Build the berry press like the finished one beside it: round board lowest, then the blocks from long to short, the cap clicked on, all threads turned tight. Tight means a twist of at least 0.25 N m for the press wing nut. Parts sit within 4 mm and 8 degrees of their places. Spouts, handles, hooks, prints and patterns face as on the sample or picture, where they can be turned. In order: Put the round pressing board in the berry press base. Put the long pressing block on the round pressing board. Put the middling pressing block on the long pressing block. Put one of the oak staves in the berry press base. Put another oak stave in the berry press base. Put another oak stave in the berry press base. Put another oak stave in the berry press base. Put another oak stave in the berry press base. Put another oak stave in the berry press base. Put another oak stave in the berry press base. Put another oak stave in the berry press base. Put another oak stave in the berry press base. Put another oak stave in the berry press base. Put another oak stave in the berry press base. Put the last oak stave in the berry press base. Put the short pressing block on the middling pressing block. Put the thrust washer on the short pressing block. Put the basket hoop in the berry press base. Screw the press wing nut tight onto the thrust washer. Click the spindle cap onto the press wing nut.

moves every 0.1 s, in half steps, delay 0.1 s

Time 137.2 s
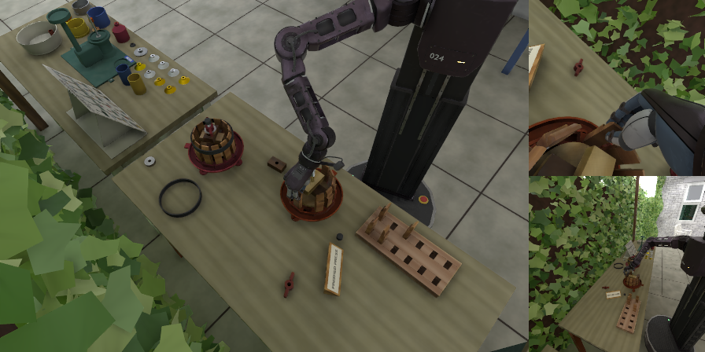C557 R511735386499600501427500432004t512532605i520548606m506549605r491536547l482535543e508654455

Re499496502
hold
hold
R502500501t502513496
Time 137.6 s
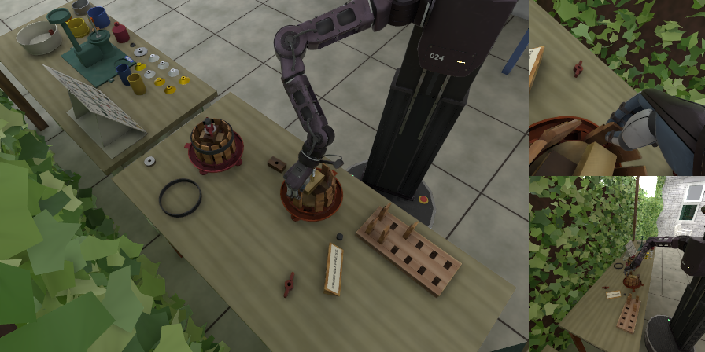C557 R511735387500600499427499432004t512532605i520548606m506549605r491536547l482535543e508653456

R502502501t501506499i499496499m499497499
Rt500499500i500501500m500501500
R503500500t500498500i500503500m500503500
R503492500t500496499i500505500m501505500
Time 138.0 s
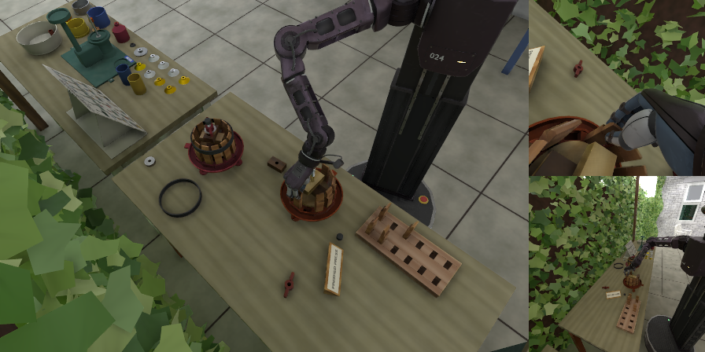C557 R511735387500600499427499432005t512531605i520548606m505549605r491536547l482535543e508654456

R503478500t501494499i500507500m500506500r500499502l500499501
R503456500i500504500m500503500r500499503l500498504
R508436499499496502500t501497500l500499503
R533420487500480500500r500499505l501499505e491460515
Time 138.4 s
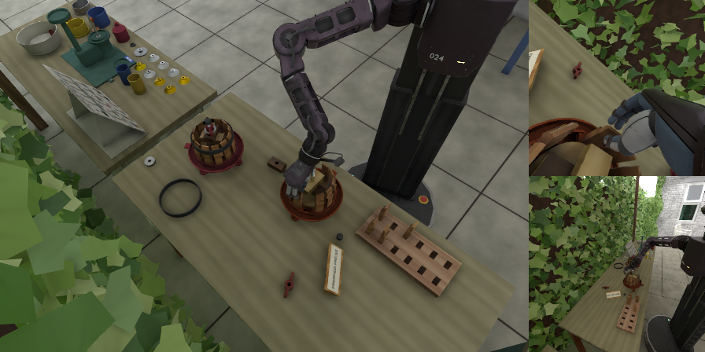C557 R511731386500600499427499432017t512525604i520554606m506555605r492535549l482534544e507652457

R562416475500460500500e493452502
R587426463500442500500r500500504
R600444459500430500500r500500502
R604462457503426500500l500500501
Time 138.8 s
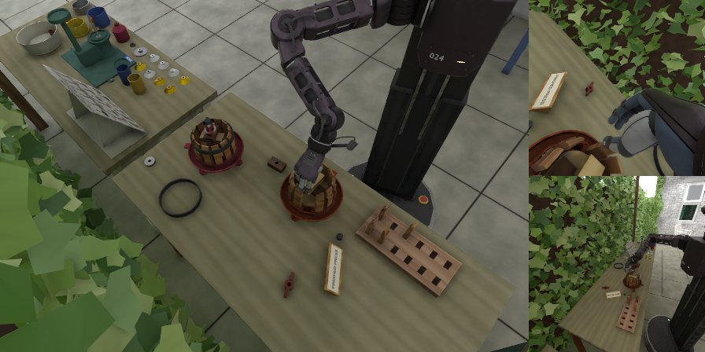C557 R521715382500600498446498416018t513524604i520554606m506554605r492534554l482533549e506643458

R604474457503426500500r500500501
R605484455500426500500e517474439
R607492454500426500500
R605504455500426500500
